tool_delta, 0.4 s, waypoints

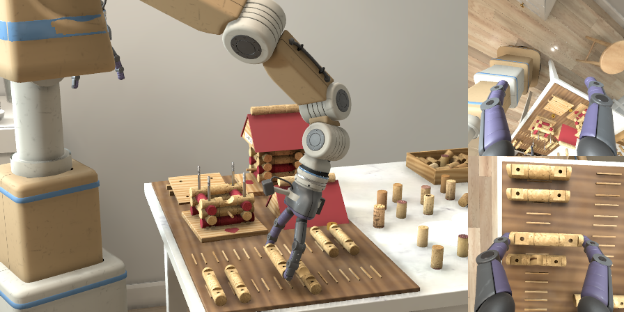R 79 604 1345, -36 93 -9, -23 0 97, 113, tips 0 -65 147, 0 65 148. L -357 387 2001, 0 100 0, 68 0 73, 126, tips 0 75 146, 0 -74 147. Base. Camera 658, 0 29 96, 100 1 0

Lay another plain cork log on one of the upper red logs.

R549639456501501496485t500536501i500443496 L501500500 B500500500
